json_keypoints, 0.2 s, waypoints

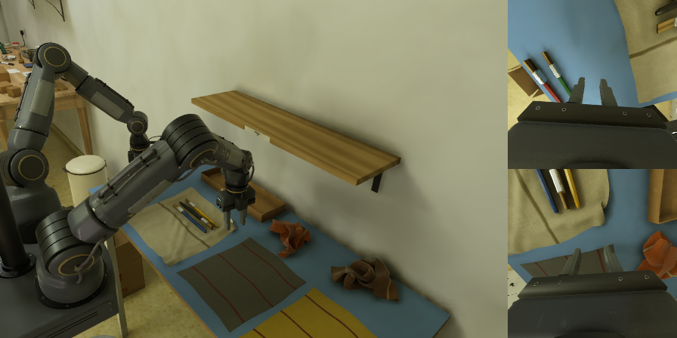R 537 -183 68, 0 0 -100, 98 -17 0, 43. L 440 243 60, 0 -1 -100, -44 -90 0, 28. Base. Camera -74 -911 784, 60 64 -48, 75 -66 6
{"right": {"points": [536.5, -182.9, 187.9, 505.5, -177.2, 67.9, 567.5, -188.1, 67.9]}, "left": {"points": [439.8, 243.3, 180.5, 429.8, 221.0, 60.5, 451.0, 264.3, 60.4]}, "base": [0.0, 0.0, 0.000]}

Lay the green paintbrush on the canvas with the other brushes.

{"right": {"points": [536.5, -182.6, 187.9, 505.5, -177.0, 67.9, 567.5, -187.9, 67.9]}, "left": {"points": [431.6, 282.3, 173.7, 425.2, 258.5, 53.8, 439.0, 304.8, 53.6]}}
